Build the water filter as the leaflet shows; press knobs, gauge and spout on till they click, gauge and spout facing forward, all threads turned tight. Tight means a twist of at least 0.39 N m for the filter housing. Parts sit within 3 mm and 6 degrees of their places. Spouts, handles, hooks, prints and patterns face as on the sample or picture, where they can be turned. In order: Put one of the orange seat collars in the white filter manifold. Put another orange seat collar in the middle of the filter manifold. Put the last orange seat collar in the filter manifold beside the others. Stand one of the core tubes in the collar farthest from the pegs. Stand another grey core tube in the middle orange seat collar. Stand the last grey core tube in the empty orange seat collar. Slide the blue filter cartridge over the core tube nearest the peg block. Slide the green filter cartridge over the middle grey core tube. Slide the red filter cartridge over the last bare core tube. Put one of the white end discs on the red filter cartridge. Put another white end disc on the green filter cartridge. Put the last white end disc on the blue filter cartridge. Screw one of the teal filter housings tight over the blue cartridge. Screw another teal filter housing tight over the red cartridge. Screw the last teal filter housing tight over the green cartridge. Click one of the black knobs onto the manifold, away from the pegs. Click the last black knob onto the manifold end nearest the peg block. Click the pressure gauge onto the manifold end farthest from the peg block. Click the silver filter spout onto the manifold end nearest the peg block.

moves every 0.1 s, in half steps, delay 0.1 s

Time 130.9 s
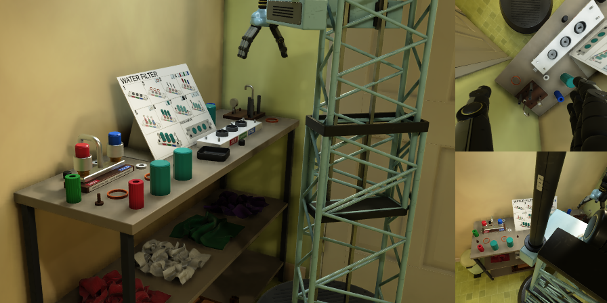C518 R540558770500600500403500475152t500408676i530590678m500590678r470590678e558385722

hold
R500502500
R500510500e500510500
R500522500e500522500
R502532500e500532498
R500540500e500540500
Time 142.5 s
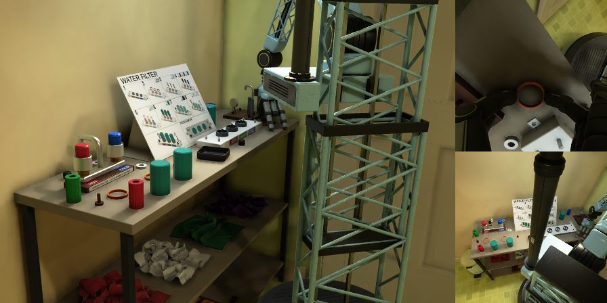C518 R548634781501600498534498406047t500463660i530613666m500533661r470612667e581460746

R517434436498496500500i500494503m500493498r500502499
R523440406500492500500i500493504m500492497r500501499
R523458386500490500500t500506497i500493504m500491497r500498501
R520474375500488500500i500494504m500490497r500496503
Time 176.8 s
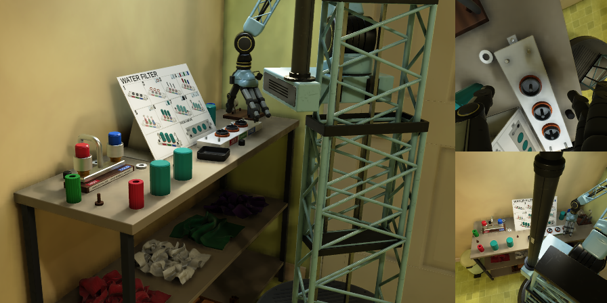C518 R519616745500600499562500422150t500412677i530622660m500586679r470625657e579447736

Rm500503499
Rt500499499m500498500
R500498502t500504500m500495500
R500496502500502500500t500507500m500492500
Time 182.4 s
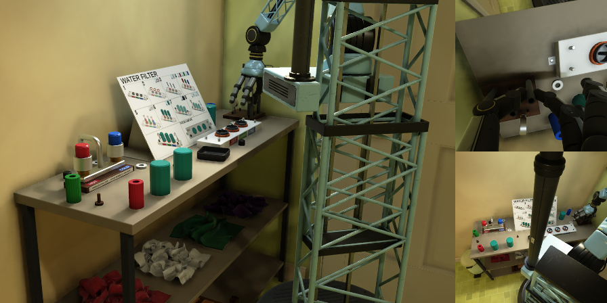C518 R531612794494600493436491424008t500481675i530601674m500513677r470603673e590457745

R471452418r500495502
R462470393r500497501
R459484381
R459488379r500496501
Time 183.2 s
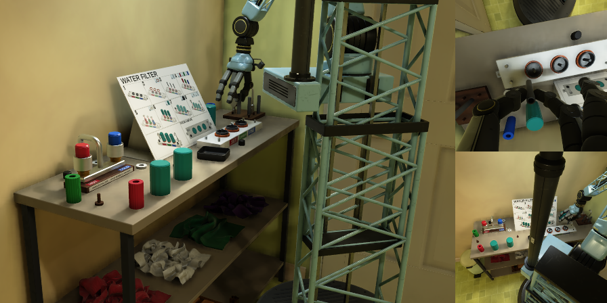C518 R516601753494600494436492424008t500481675i530599675m500513677r470595676e577436724

R459490381
R461490385
R464494393
R466500406
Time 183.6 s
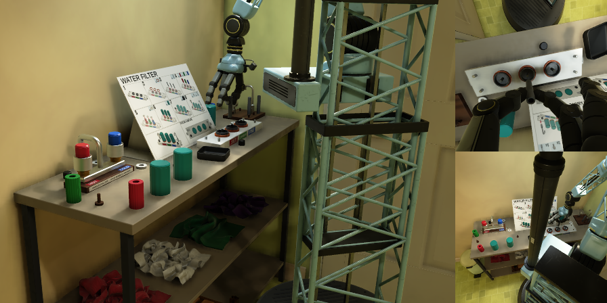C518 R506599724494600494436492424008t500481675i530599675m500513677r470594676e567430712

R473508422
R479514439
R488518462
R494520481
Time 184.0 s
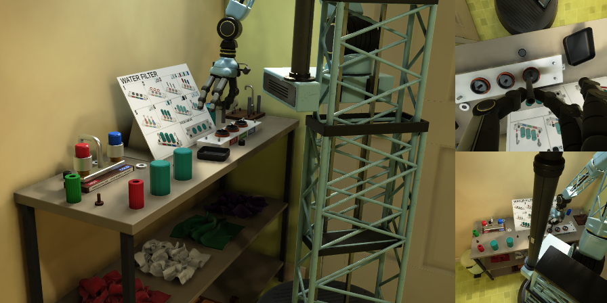C518 R500601709494600494436492424008t500481675i530599675m500513677r470594676e557428705

R499516492
R500508498
hold
R500500500
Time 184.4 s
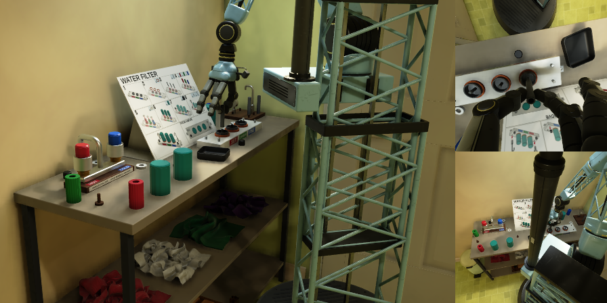C518 R500604707494600493436491424008t500481675i530599675m500513677r470594676e554430705

hold
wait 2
R500504500500500498500
R500508500
R500510500
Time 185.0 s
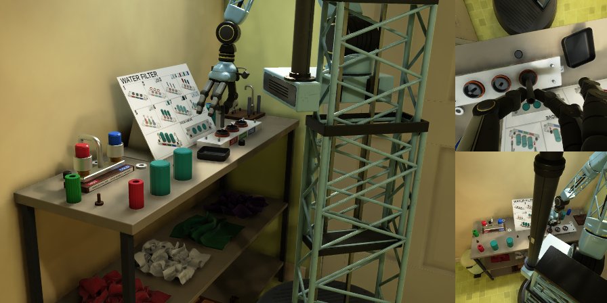C518 R500604707495600493436492424008t500481675i530599675m500513677r470594676e553430705

R502510500
R502510500
R500510500
R500510500
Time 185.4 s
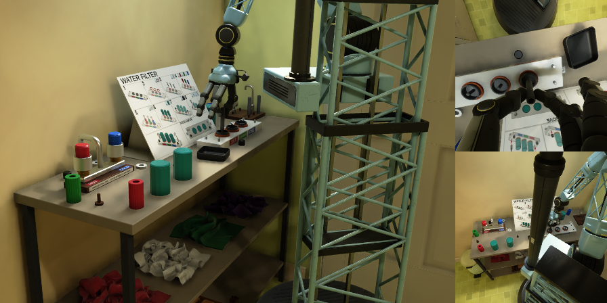C518 R500606707495600493436492424008t500481675i530599675m500513677r470594676e551431706

R500512500
R500512500
R500512500
R500514500
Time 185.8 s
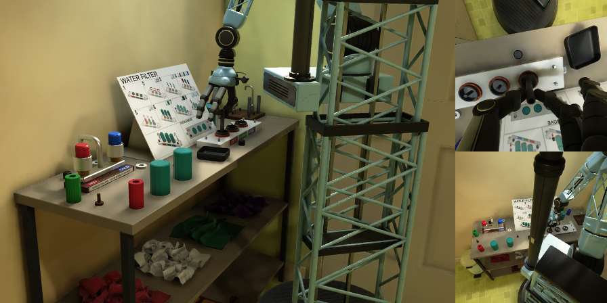C518 R500608707495600493436492424008t500482675i530599675m500513677r470594676e549433707

R500514500
R500514500
R500512500
R500512500
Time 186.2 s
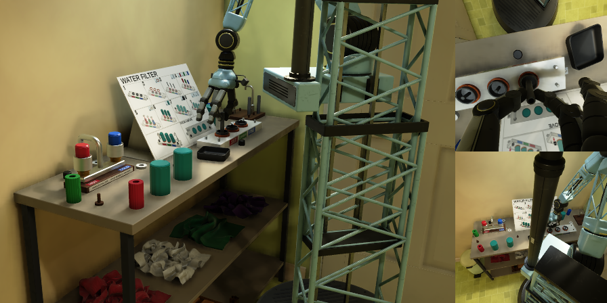C518 R500611707495600493436492424008t500482675i530599675m500513677r470594676e547434707

R500514500
R500514500
R500512500
R500512500
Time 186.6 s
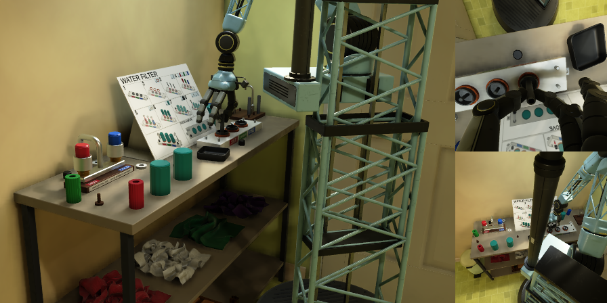C518 R500612707495600493436492424008t500482675i530599675m500513677r470594676e546435708

R500500500
hold
hold
hold
hold
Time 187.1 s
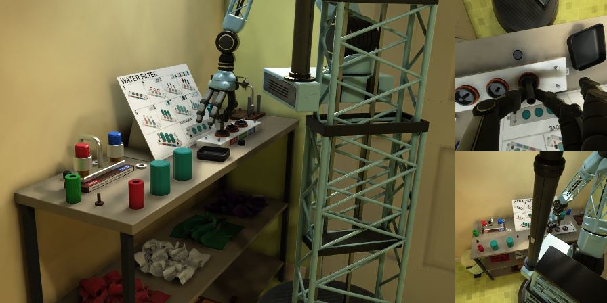C518 R500612707495600493436492424008t500481675i530599675m500513677r470594676e546435708

hold
R500500500t500521491m500468483
Rt500508497m500487495
R500498500t500499500m500499500
Rm500501500
hold
Rt500500499m500500499
Rt500498500i500502499m500502500r500502499
Rt500493500i500508495m500508500r500510495
Rt500490500i500514491m500512500r500519489
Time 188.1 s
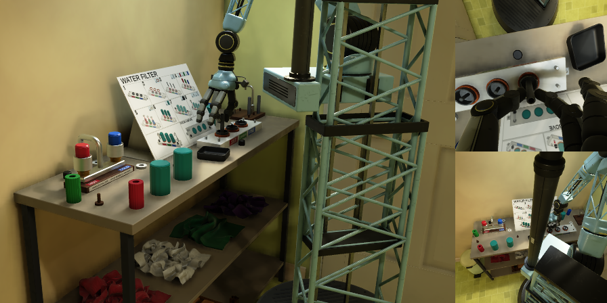C518 R500612707495600493436492424014t500479675i530600675m500516678r470595676e546435708

Rt500492500i500515490m500508500r500518490
Rt500497500i500515489r500514491
R500494500t500498501i500512491m500503501r500510493
R500482500t500496501i500508493m500505501r500509493
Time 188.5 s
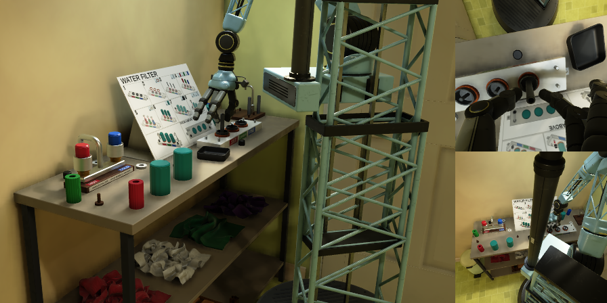C518 R500612707495600493436492424032t500470675i530616664m500526678r470614665e546435708

R502462502t500497500i500504496m500504500r500507494
R505440509500502500500t500498500i500502498
R514438538500506500500r500502498
R529456580502512502500
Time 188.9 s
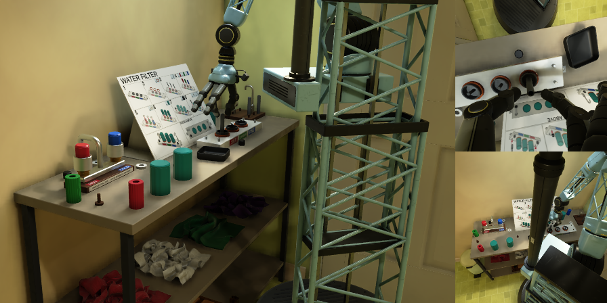C518 R500604708495600494436492424039t500468676i530623658m500530678r470623658e553430705

R539478613502516504500
R544490624503520506500r500501500
R546498622505522507500
R544500622507524505500
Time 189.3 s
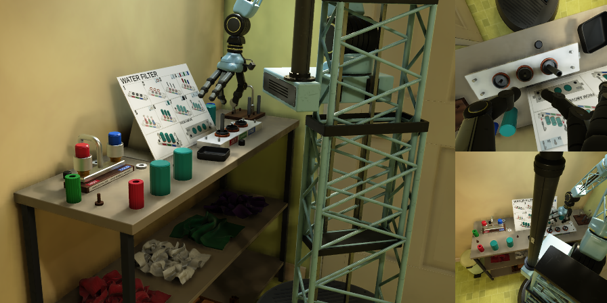C518 R508598729492600496428491431039t500468676i530624657m500530678r470625657e568428711

R544500622509526505500
R544500622509526505500
R544498622509526505500
R543500622509526505500
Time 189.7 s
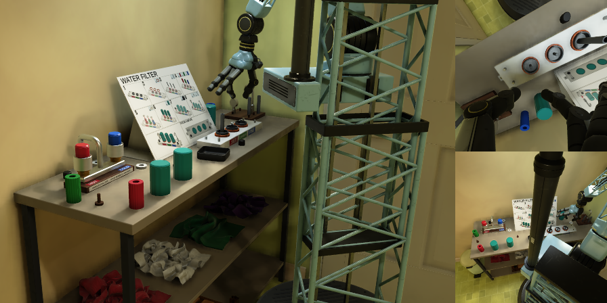C518 R518598755488599503417491445039t500468676i530624657m500530678r470625657e577431717

R543500620509526505500
R543500620512526503500
R543500620512526503500
R541500617510524503500
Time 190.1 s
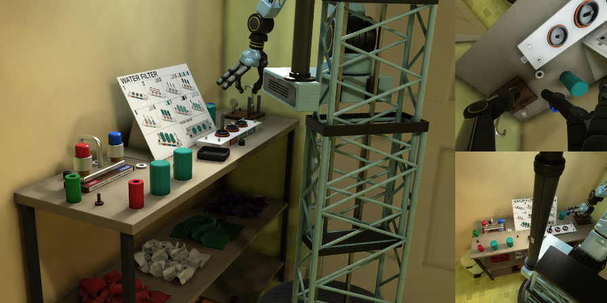C518 R527598781486598512408491462039t500468676i530624657m500530678r470625657e582435723

R539500613508520503500
R537504603508516501500
R530510588506512501500
R522518569506508501500
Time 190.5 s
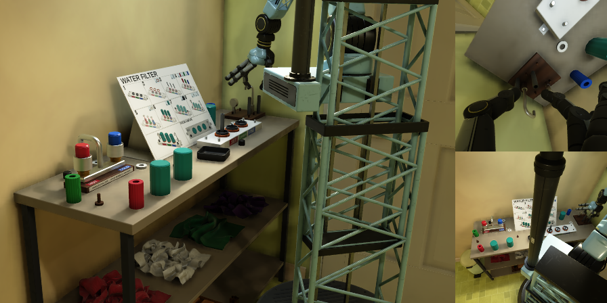C518 R536598805486597519403491476039t500468676i530624657m500530678r470625657e586441731

R517522548504506500500
R509522527
R505518511
R502510504
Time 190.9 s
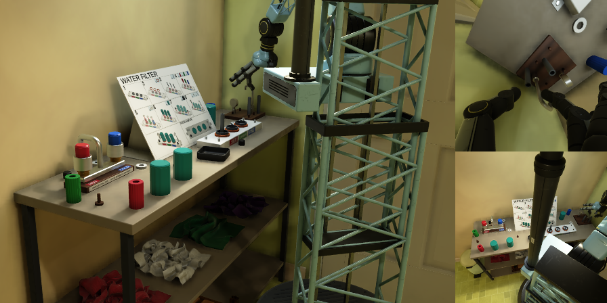C518 R540602817487597521402491481039t500468676i530624657m500530678r470625657e587447737

R500504502
R500502500
hold
hold
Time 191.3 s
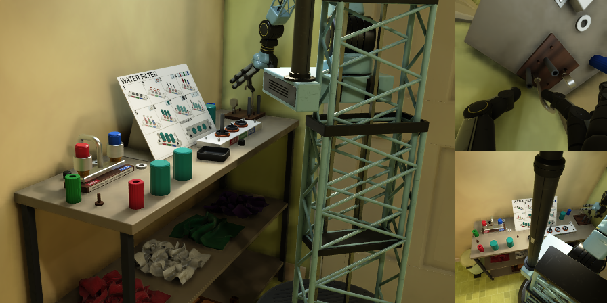C518 R541604817487597522402491480039t500468676i530624657m500530678r470625657e587448738

hold
R500508500t500503500m500497500
R502516500t500504500m500495500
R502526500t500504500
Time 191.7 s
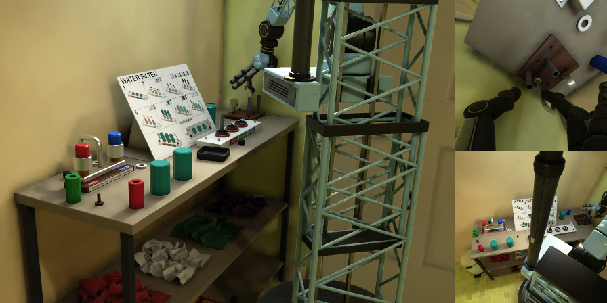C518 R541605817487597522402491480037t500469676i530624657m500529678r470625657e587448738

R502530500t500504500m500495500
R500532498t500504500m500495500
R500532498t500504500m500495500
R502528500t500504500m500495500
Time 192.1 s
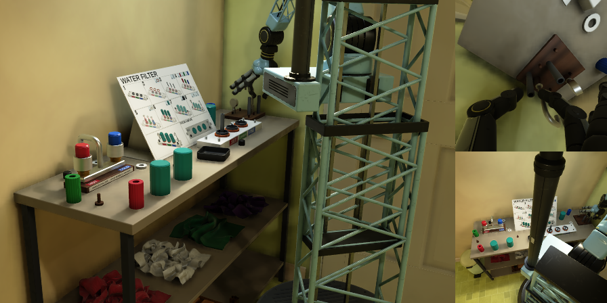C518 R541612817487597522402491481026t500473676i530624657m500523678r470625657e586452741

R502520500t500504500m500495500
R500512500t500504500m500495500
Rt500504500m500495500
R500500500t500504500m500495500
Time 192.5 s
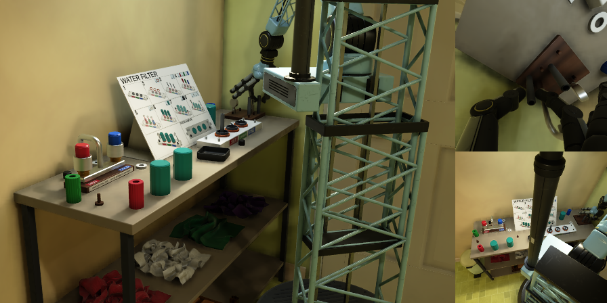C518 R541615817487597522402491481016t500478675i530624657m500517678r470625657e584454743

Rt500504500m500495500
Rt500504499m500493497
Rt500514494i500494505m500477489r500496503
Rt500523489i500493506m500464479r500493506
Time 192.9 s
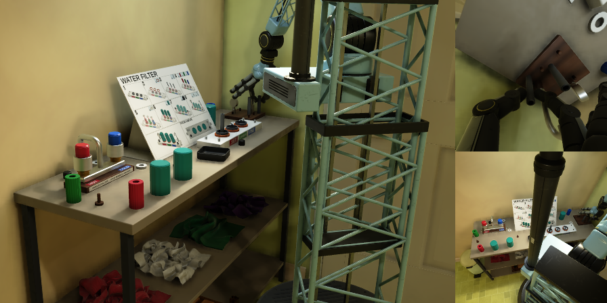C518 R541615817487597522402491480011t500480676i530624657m500514678r470625657e584454743

Rt500526487i500492506m500462477r500493506
Rt500526487i500492506m500461476r500492506
Ri500492506m500461477r500492506
R500498500t500523490i500492505m500465480r500492506
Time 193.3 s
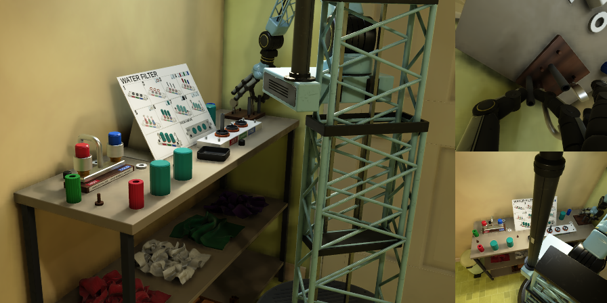C518 R541615817487597522402491480008t500481675i530614665m500513677r470615665e584454743

R500488500t500518493i500492505m500472486r500492505
R498474496500502500500t500512496i500492505m500480491r500492505
R497454473500512500500t500511496i500492505m500482492r500492505
R494440447500524500500i500492505r500492505
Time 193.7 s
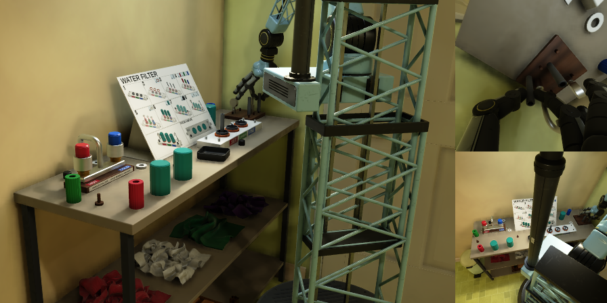C518 R541613817487597522402491481009t500481675i530606670m500513677r470607671e585453741

R491450422500536498500t500514495i500492504m500480491r500494503e442434427
R490470410500542498500t500517493m500475488r500498501e432444428
R488484408500546498500t500520492m500471485e428454429
R488486412500550500500t500522490i500498501m500467482r500499500e427464431
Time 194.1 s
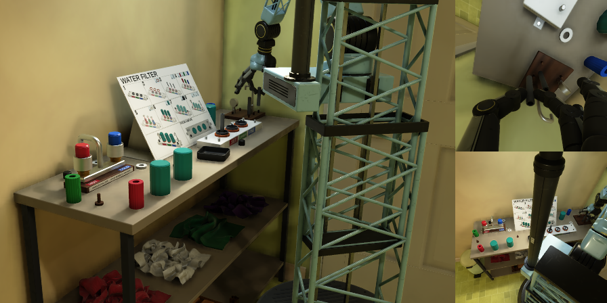C518 R539603802493597525400492505009t500481675i530597676m500513677r470599675e574440728

R486488414498552500500t500525488m500463478e429470434
R483490418498552498500t500526487m500461477e437476438
R481490421498552498500r500497501e446482444
R479490421500554498500r500497501e456484449
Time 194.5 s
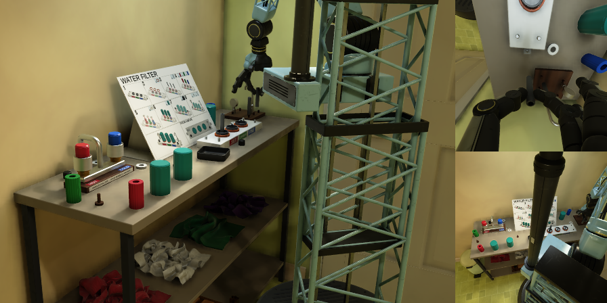C518 R536600782504597525411492545008t500482675i530595677m500513677r470598675e560433714

R477490421500556498500
R471490420498558498500
R465488416498562500500
R462488413498564500500
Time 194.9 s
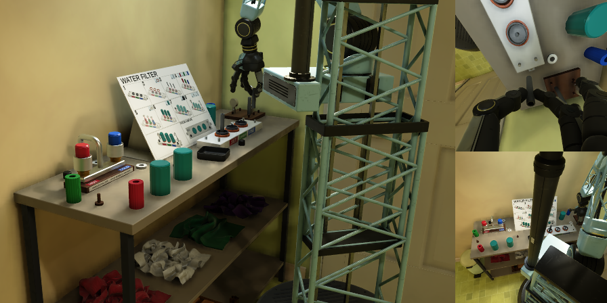C518 R530598765514597521437492578008t500482675i530595677m500513677r470595676e549430702

R458488413498564500500
R454490412500560498500
R451494414500558498500
R449500416498552500500
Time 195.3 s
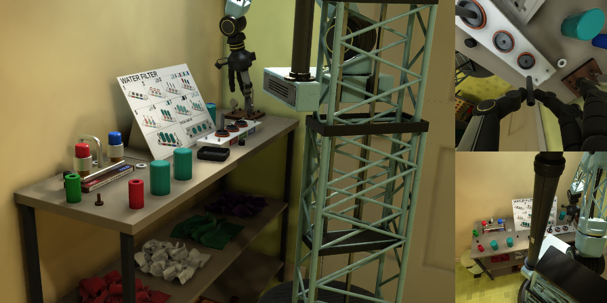C518 R521595746523597513479492597008t500482675i530595677m500513677r470595676e540428690

R452508424498544502500
R459518435498534500500
R468528448498526500500
R480532467498516500500
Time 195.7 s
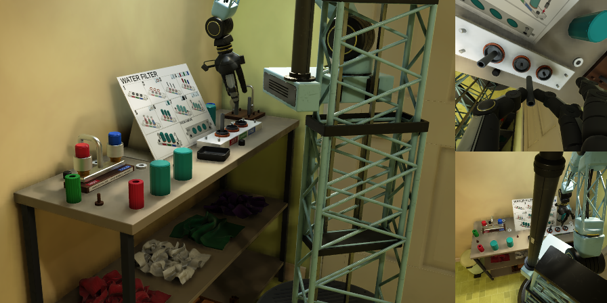C518 R511598730526597506509492599008t500482675i530595677m500513677r470595676e532430682

R490528485500508502500
R497520494t500523489i500499500m500464480r500499500
R498510498t500518493i500497501m500472486r500496502
R500504500t500512495i500496502m500480491r500495502
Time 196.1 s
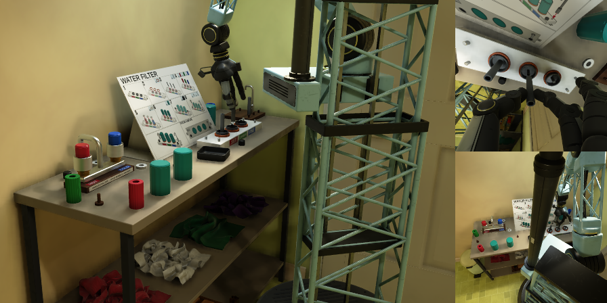C518 R509603727525597504515492599008t500482675i530594677m500513677r470594676e527433683

Rt500511496i500498501m500481492r500498501
Ri500500499r500501500
Ri500502499r500502499
hold
R500502500
R498506500i500501499r500502499
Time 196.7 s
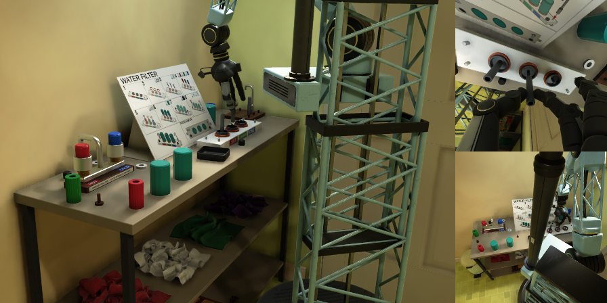C518 R509604727525597504515492599009t500481675i530593677m500513678r470592677e527434683

R496510500
R498512500
R500512500
R502510500
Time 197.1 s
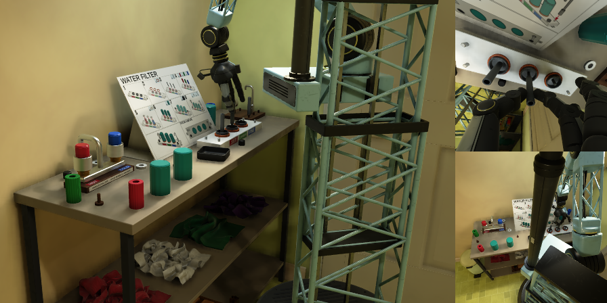C518 R508605727525597504515492599009t500481675i530594676m500513678r470594676e525435683

R500510502
R500512500
R500512500t500515494m500477489
R502512500t500517493m500473487
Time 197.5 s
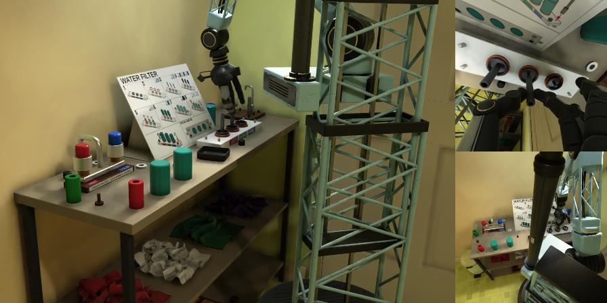C518 R508607727525597504515492599009t500481675i530594676m500513678r470594676e524436684

R502514500t500520491m500470484
R502516500t500522490m500466481
R500516500t500525488m500463478
R500514500m500461477
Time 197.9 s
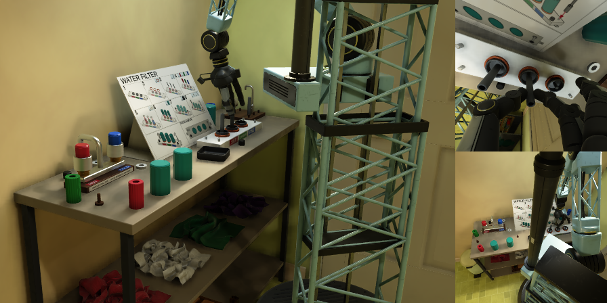C518 R509610727525597504515492599008t500482675i530594676m500513677r470594676e523438685

R500514500t500525488
R502514500
R502516500
R502516500
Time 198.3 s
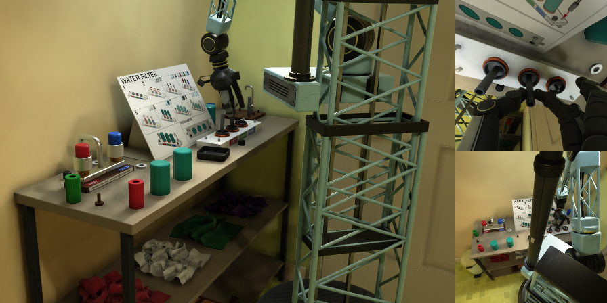C518 R508612727525597504515492599008t500482675i530594676m500513677r470594676e521439686

R500512500
R502512500
hold
hold
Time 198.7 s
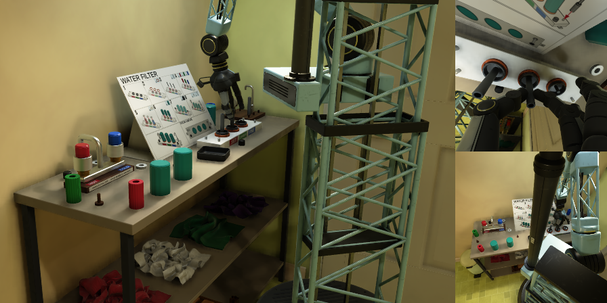C518 R508613727525597504515492599006t500483674i530594676m500512677r470594676e520440686

Rt500522489m500469481
R517500494t500507497m500487493
R519498494t500495502m500503501
R519498496
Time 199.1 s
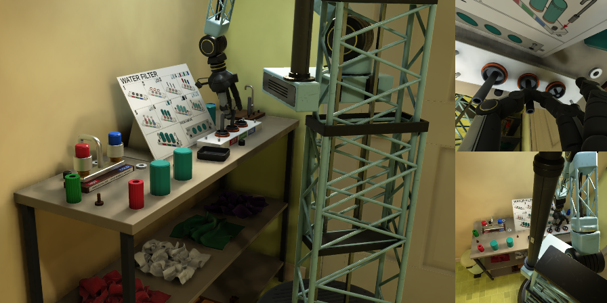C518 R506614728524597505515491599000t500489672i530594676m500506675r470594676e520441686

R518496498t500495501m500503500
Rt500496501m500502500
R512500497t500497500i500502499m500501499r500502499
Rt500494500i500506498m500505500r500506497
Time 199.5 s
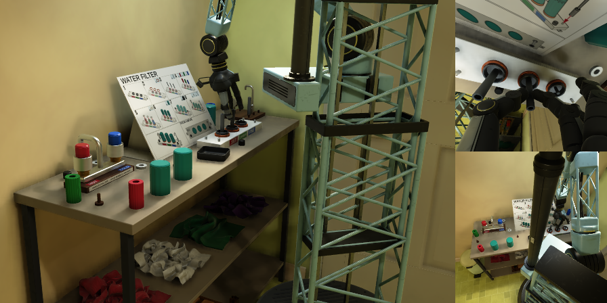C518 R508613727524597504515492599006t500482674i530594676m500512676r470594676e520440686

Rt500488501i500517491m500513501r500517491
Rt500486501i500520489m500515501r500520488
Rt500492501i500519488m500510501r500519488
R500496500t500497501i500514490m500504501r500514490
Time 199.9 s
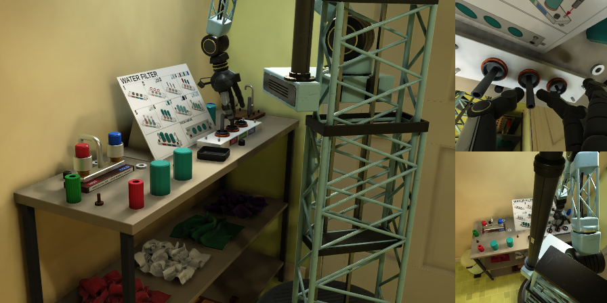C518 R509613727525597504515492599028t500472675i530609669m500523677r470609669e520440686

R500486500t500497501i500508493m500503501r500509493
R500466500500502500500i500505496m500503500r500505496
R502442502t500498500i500503497m500503500r500503497
R506430521500510502500t500500499
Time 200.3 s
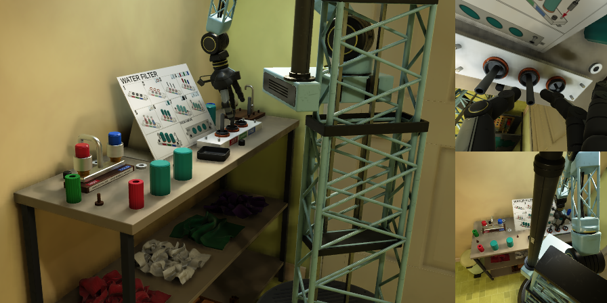C518 R509610727525597504515492599038t500467676i530621660m500529678r470623658e522438685

R514432554500524504500t500501500
R521448585501536506500
R527470600501544508500
R528486604503550508500
